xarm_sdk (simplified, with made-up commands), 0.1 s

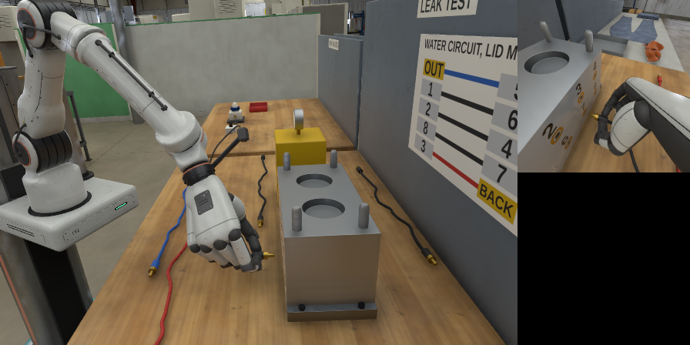R 751 -32 35, 34 34 -88, 48 -87 -14, 1, tips 25 50 155, 26 80 157, 9 65 89, -14 62 79, -31 59 72. Base. Camera 1045 -530 464, -45 81 -38, 88 47 -6
arm.set_servo_cartesian([751.3, -32.4, 35.3, -170.6, -27.3, 24.6])
arm.set_gripper_position(7)
arm.move_thumb(25.1, 49.8, 154.5)
arm.move_index(26.1, 79.9, 157.1)
arm.move_middle(9.4, 64.5, 88.5)
arm.move_ring(-14.3, 61.7, 79.3)
arm.move_little(-31.4, 59.5, 71.6)
base.move(0.0, 0.0, 0.0)

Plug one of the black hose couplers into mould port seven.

arm.set_servo_cartesian([761.2, -28.7, 36.4, -170.8, -27.6, 25.1])
arm.set_gripper_position(0)
arm.move_thumb(26.5, 58.6, 151.0)
arm.move_index(26.9, 70.6, 152.6)
arm.move_middle(9.4, 64.5, 88.6)
arm.move_ring(-14.5, 61.9, 79.3)
arm.move_little(-30.8, 59.4, 71.6)
base.move(0.1, 0.1, 0.0)
